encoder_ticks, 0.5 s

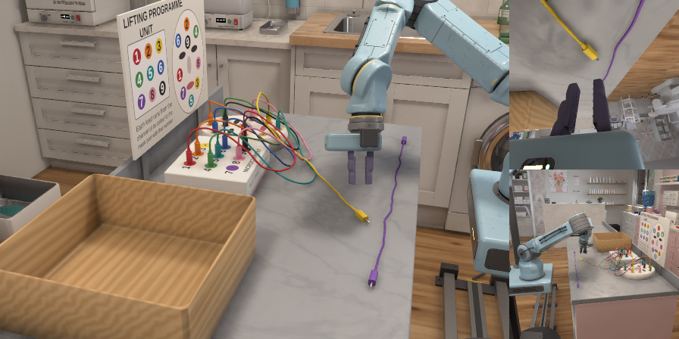R joints 37 61 84 128 -70 53 -43, 407 195 82, -12 41 -90, -96 -28 0, 20. Torso joints 506. Base. Camera 341 1142 554, 26 -86 -44, -96 -29 0
2473,2739,3005,3501,1247,2647,1562,20,506,0,0,2048

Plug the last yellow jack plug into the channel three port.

2453,2897,2994,3418,1285,2784,1169,20,507,0,0,2048
